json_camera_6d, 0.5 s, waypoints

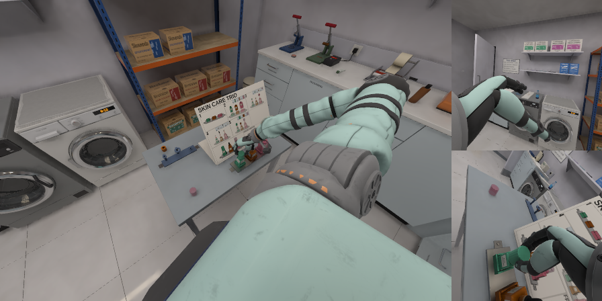R 75 13 710, 0 62 78, -97 -18 15, 22, tips 11 23 104, 20 58 105, 5 56 105. L -518 289 4, -9 -40 91, 91 35 24, 81, tips 13 10 103, 18 -89 104, 3 -89 105. Base. Head -49 51. Camera 657, 0 -63 -78
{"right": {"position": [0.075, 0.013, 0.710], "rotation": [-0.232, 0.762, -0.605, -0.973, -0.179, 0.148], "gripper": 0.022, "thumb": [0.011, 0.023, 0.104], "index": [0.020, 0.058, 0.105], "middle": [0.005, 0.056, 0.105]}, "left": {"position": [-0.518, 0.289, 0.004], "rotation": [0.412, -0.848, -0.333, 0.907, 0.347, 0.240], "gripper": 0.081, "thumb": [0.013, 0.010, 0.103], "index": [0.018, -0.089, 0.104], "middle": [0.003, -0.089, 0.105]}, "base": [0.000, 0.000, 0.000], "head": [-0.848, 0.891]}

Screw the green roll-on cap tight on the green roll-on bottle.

{"right": {"position": [0.074, 0.016, 0.708], "rotation": [-0.824, 0.438, -0.360, -0.567, -0.643, 0.515], "gripper": 0.007, "thumb": [0.016, 0.041, 0.098], "index": [0.019, 0.050, 0.103], "middle": [0.005, 0.048, 0.102]}, "left": {"position": [-0.517, 0.288, 0.003], "rotation": [0.412, -0.848, -0.333, 0.907, 0.346, 0.240], "gripper": 0.081, "thumb": [0.013, 0.010, 0.103], "index": [0.018, -0.089, 0.104], "middle": [0.003, -0.089, 0.105]}, "base": [0.000, 0.000, 0.000], "head": [-0.847, 0.891]}
